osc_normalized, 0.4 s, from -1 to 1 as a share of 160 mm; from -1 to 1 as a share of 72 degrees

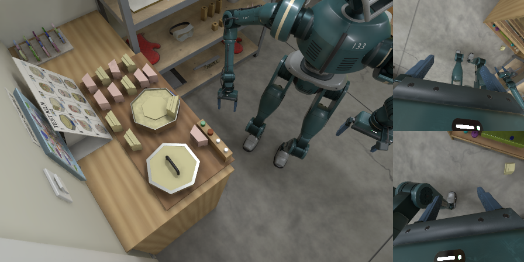R 162 -341 542, 32 24 -92, 22 -96 -18, 85. L 380 201 1073, 0 0 -100, 0 -100 0, 110. Base. Camera 993 -95 1872, -40 -22 -89, -50 86 2

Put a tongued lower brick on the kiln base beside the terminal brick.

[-0.183, -0.367, -0.264, -0.113, 0.175, -0.242, -0.55, 0.000, 0.000, 0.000, 0.000, 0.000, 0.000, -1.00, 0.000, 0.000, 0.000]
